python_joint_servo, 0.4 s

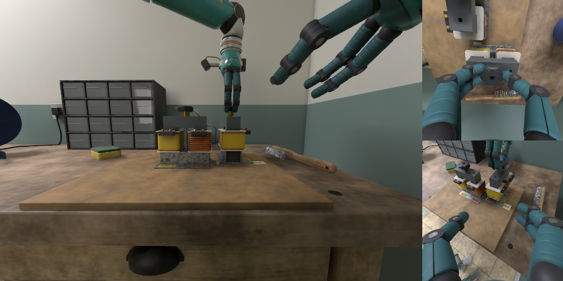R joints 74 33 -12 136 60 -98 116, 449 -6 182, 48 67 -56, 81 -58 0, 85, tips 0 -51 145, 12 50 147, -12 51 147. L joints 142 50 -110 67 -54 87 61, 597 148 163, 0 0 -100, 92 38 0, 29, tips 0 24 145, 12 -21 146, -12 -23 146. Torso joints 406. Base. Camera 184 35 116, 92 38 -12, 38 -92 0
right.servo_j([1.298, 0.576, -0.203, 2.375, 1.051, -1.716, 2.019])
right.gripper.move(0.085)
right.move_thumb(0.000, -0.051, 0.145)
right.move_index(0.012, 0.050, 0.147)
right.move_middle(-0.012, 0.051, 0.147)
left.servo_j([2.471, 0.874, -1.915, 1.166, -0.948, 1.519, 1.060])
left.gripper.move(0.029)
left.move_thumb(0.000, 0.024, 0.145)
left.move_index(0.012, -0.021, 0.146)
left.move_middle(-0.012, -0.023, 0.146)
torso.move(0.406)
base.move(0.000, 0.000, 0.000)

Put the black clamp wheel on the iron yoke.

right.servo_j([1.289, 0.575, -0.205, 2.376, 1.047, -1.711, 2.016])
right.move_thumb(0.000, -0.052, 0.145)
right.move_index(0.012, 0.051, 0.147)
right.move_middle(-0.012, 0.051, 0.146)
left.servo_j([2.403, 0.885, -1.797, 1.168, -1.032, 1.563, 0.251])
left.gripper.move(0.015)
left.move_thumb(0.000, -0.007, 0.130)
left.move_index(0.012, 0.003, 0.136)
left.move_middle(-0.012, 0.004, 0.135)
torso.move(0.407)
